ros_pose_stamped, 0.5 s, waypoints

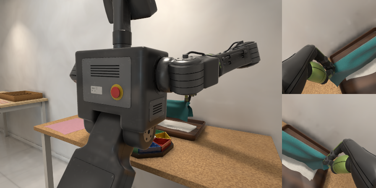R 569 -79 199, 7 6 -100, 100 1 7, 0, tips 13 51 120, 22 43 123, 6 58 125, -10 43 56, -22 42 51. L 571 117 200, 7 -7 -100, -100 1 -7, 0, tips 17 -37 123, 22 -44 124, 6 -46 125, -10 -43 56, -22 -41 51. Base. Camera -445 -371 386, 84 52 -14, 53 -85 1
right_pose: {position: {x: 0.5688, y: -0.0787, z: 0.1991}, orientation: {x: 0.702, y: 0.711, z: 0.045, w: 0.005}}
right_gripper: {position: 0.0000}
right_thumb: {thumb_x: 0.0135, thumb_y: 0.0511, thumb_z: 0.1203}
right_index: {index_x: 0.0223, index_y: 0.0433, index_z: 0.1232}
right_middle: {middle_x: 0.0059, middle_y: 0.0577, middle_z: 0.1247}
right_ring: {ring_x: -0.0105, ring_y: 0.0427, ring_z: 0.0559}
right_little: {little_x: -0.0220, little_y: 0.0421, little_z: 0.0511}
left_pose: {position: {x: 0.5714, y: 0.1166, z: 0.1996}, orientation: {x: 0.702, y: -0.710, z: 0.047, w: 0.000}}
left_gripper: {position: 0.0000}
left_thumb: {thumb_x: 0.0166, thumb_y: -0.0373, thumb_z: 0.1229}
left_index: {index_x: 0.0225, index_y: -0.0443, index_z: 0.1236}
left_middle: {middle_x: 0.0058, middle_y: -0.0459, middle_z: 0.1249}
left_ring: {ring_x: -0.0101, ring_y: -0.0428, ring_z: 0.0557}
left_little: {little_x: -0.0218, little_y: -0.0415, little_z: 0.0507}
base: {forward: 0.0000, left: 0.0000, turn_left: 0.000}

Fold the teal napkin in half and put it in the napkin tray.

right_pose: {position: {x: 0.5690, y: -0.0746, z: 0.1992}, orientation: {x: 0.701, y: 0.711, z: 0.043, w: 0.007}}
right_thumb: {thumb_x: 0.0199, thumb_y: 0.0741, thumb_z: 0.1065}
right_index: {index_x: 0.0178, index_y: 0.0310, index_z: 0.1164}
right_middle: {middle_x: 0.0056, middle_y: 0.0428, middle_z: 0.1167}
right_ring: {ring_x: -0.0107, ring_y: 0.0430, ring_z: 0.0557}
right_little: {little_x: -0.0216, little_y: 0.0421, little_z: 0.0510}
left_pose: {position: {x: 0.5717, y: 0.1208, z: 0.1988}, orientation: {x: 0.702, y: -0.710, z: 0.049, w: 0.002}}
left_thumb: {thumb_x: 0.0198, thumb_y: -0.0683, thumb_z: 0.1075}
left_index: {index_x: 0.0178, index_y: -0.0311, index_z: 0.1160}
left_middle: {middle_x: 0.0039, middle_y: -0.0296, middle_z: 0.1142}
left_ring: {ring_x: -0.0102, ring_y: -0.0430, ring_z: 0.0553}
left_little: {little_x: -0.0211, little_y: -0.0406, little_z: 0.0515}
base: {forward: 0.0015, left: 0.1042, turn_left: 0.000}
